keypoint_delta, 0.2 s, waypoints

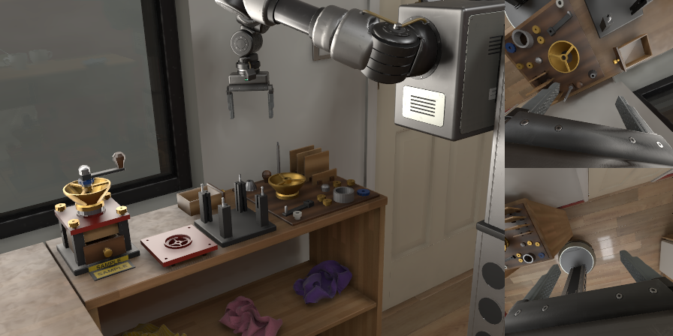R 531 307 1769, 0 100 0, 85 0 52, 110. L -25 421 1597, 1 100 0, -99 1 15, 104. Base. Camera 674, -2 35 94, 100 5 0

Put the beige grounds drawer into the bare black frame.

R500500500 L466537483504500522494501480 B500500500
